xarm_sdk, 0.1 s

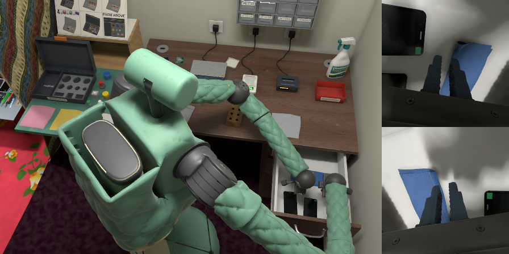R 697 -384 43, 26 23 -94, -70 -63 -34, 13. L 612 -289 42, 26 23 -94, 70 63 34, 13. Base. Camera -247 -638 1673, 33 49 -81, 79 -62 -5
right.set_servo_cartesian([697.3, -384.3, 43.0, -159.9, -0.1, -48.1])
right.set_gripper_position(99)
left.set_servo_cartesian([612.1, -288.7, 41.8, 159.9, 0.3, 131.7])
left.set_gripper_position(102)
base.move(0.0, 0.0, 0.0)

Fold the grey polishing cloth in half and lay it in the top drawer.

right.set_servo_cartesian([694.3, -386.8, 56.2, -160.7, 0.0, -48.2])
left.set_servo_cartesian([609.1, -291.1, 55.2, 160.6, 0.2, 131.6])
